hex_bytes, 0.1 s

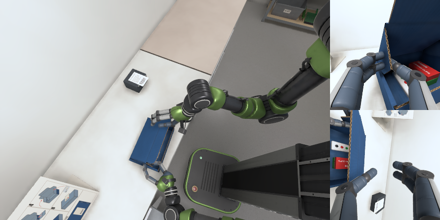R -55 607 223, -84 54 -12, -54 -84 4, 32, tips 0 -25 145, 12 24 147, -12 24 147. L -116 781 73, -77 0 64, 63 14 76, 0, tips 0 9 143, 12 -9 147, -12 -6 145. Base. Camera 903, -4 91 42, 100 4 0

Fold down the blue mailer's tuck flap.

8917F78818057C67F2BF08008008008008008008008008007FE7FC800800800800FFF800800800800800800800800800800800800
